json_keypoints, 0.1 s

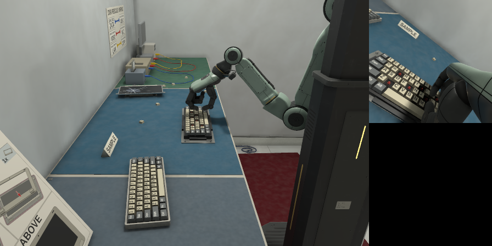R 218 447 49, 0 2 -100, 4 100 2, 5, tips 22 39 130, 24 74 131, 8 52 86, -13 49 76. Base. Camera -941 527 505, 91 -1 -41, -1 -100 0
{"arm": {"points": [217.3, 445.2, 168.9, 217.0, 434.9, 48.7, 218.1, 459.7, 49.1], "thumb": [22.4, 38.8, 129.6], "index": [23.9, 73.8, 130.7], "middle": [8.2, 51.6, 85.7], "ring": [-13.3, 49.0, 75.6]}, "base": [0.0, 0.0, 0.000]}

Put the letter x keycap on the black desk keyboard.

{"arm": {"points": [232.0, 451.9, 193.9, 239.1, 454.8, 73.1, 238.2, 485.2, 77.7], "thumb": [22.3, 35.0, 128.9], "index": [23.3, 77.1, 130.9], "middle": [8.2, 52.4, 88.7], "ring": [-13.3, 48.4, 79.2]}, "base": [0.0, 0.0, -0.001]}
